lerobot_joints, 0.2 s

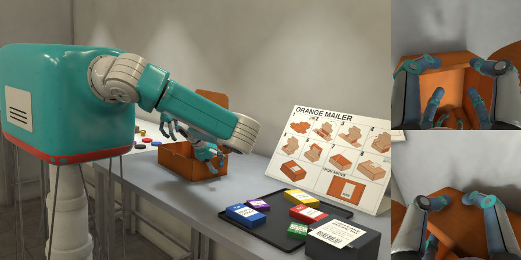R joints 50 44 -70 114 -158 81 134, 487 -181 42, 62 -4 -78, -47 78 -41, 38, tips 0 -19 124, 21 0 123, 0 33 123, -21 0 124. L joints 61 23 -54 96 44 -96 -73, 501 57 117, 37 -3 -93, 75 60 28, 56, tips 0 35 123, 35 0 123, 0 -35 123, -35 0 123. Torso joints 508. Base. Camera -454 -991 448, 70 68 -21, 71 -71 4
{"right_j1.pos": 50.3, "right_j2.pos": 44.5, "right_j3.pos": -70.5, "right_j4.pos": 113.9, "right_j5.pos": -157.9, "right_j6.pos": 80.7, "right_j7.pos": 134.4, "right_grip.pos": 30, "right_thumb_x.pos": 0.0, "right_thumb_y.pos": -18.9, "right_thumb_z.pos": 123.8, "right_index_x.pos": 20.9, "right_index_y.pos": 0.0, "right_index_z.pos": 123.4, "right_middle_x.pos": 0.0, "right_middle_y.pos": 32.7, "right_middle_z.pos": 123.5, "right_ring_x.pos": -21.4, "right_ring_y.pos": 0.0, "right_ring_z.pos": 124.2, "left_j1.pos": 60.6, "left_j2.pos": 22.8, "left_j3.pos": -53.9, "left_j4.pos": 96.4, "left_j5.pos": 43.5, "left_j6.pos": -96.5, "left_j7.pos": -72.9, "left_grip.pos": 45, "left_thumb_x.pos": 0.0, "left_thumb_y.pos": 34.9, "left_thumb_z.pos": 123.0, "left_index_x.pos": 35.2, "left_index_y.pos": 0.0, "left_index_z.pos": 122.8, "left_middle_x.pos": 0.0, "left_middle_y.pos": -34.9, "left_middle_z.pos": 123.0, "left_ring_x.pos": -35.2, "left_ring_y.pos": 0.0, "left_ring_z.pos": 123.1, "t1.pos": 508.4, "forward.pos": 0.0, "left.pos": 0.0, "turn_left.pos": 0.0}

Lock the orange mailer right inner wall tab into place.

{"right_j1.pos": 49.6, "right_j2.pos": 45.5, "right_j3.pos": -69.8, "right_j4.pos": 114.7, "right_j5.pos": -157.8, "right_j6.pos": 78.8, "right_j7.pos": 134.6, "right_grip.pos": 26, "right_thumb_x.pos": 0.0, "right_thumb_y.pos": -16.9, "right_thumb_z.pos": 122.8, "right_index_x.pos": 18.9, "right_index_y.pos": 0.0, "right_index_z.pos": 122.4, "right_middle_x.pos": 0.0, "right_middle_y.pos": 28.7, "right_middle_z.pos": 122.5, "right_ring_x.pos": -17.4, "right_ring_y.pos": 0.0, "right_ring_z.pos": 122.2, "left_j1.pos": 60.6, "left_j2.pos": 22.9, "left_j3.pos": -54.0, "left_j4.pos": 96.5, "left_j5.pos": 43.5, "left_j6.pos": -96.5, "left_j7.pos": -72.9, "left_grip.pos": 45, "left_thumb_x.pos": 0.0, "left_thumb_y.pos": 34.7, "left_thumb_z.pos": 122.9, "left_index_x.pos": 35.9, "left_index_y.pos": 0.0, "left_index_z.pos": 123.2, "left_middle_x.pos": 0.0, "left_middle_y.pos": -35.3, "left_middle_z.pos": 122.6, "left_ring_x.pos": -34.9, "left_ring_y.pos": 0.0, "left_ring_z.pos": 123.0, "t1.pos": 508.4, "forward.pos": 0.0, "left.pos": 0.0, "turn_left.pos": 0.0}
